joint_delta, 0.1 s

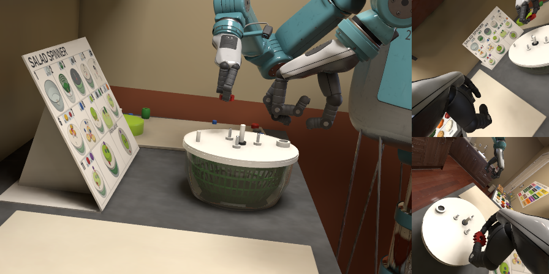R joints 9 42 2 122 61 -86 -18, 391 -286 184, 0 -1 -100, 73 68 -1, 12, tips 17 27 106, 18 64 108, 7 44 65. L joints 79 22 -79 71 82 -55 -9, 571 46 222, 0 0 -100, -57 82 0, 10, tips 18 -29 107, 18 -65 108, 7 -44 74. Torso joints 474. Base. Camera 1218 541 402, -67 -70 -25, -74 66 11

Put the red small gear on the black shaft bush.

R577467417470507482464496t500501499i501496498m500500500 L500500500501500500500499t500500500i500500500m500500500 B500500500
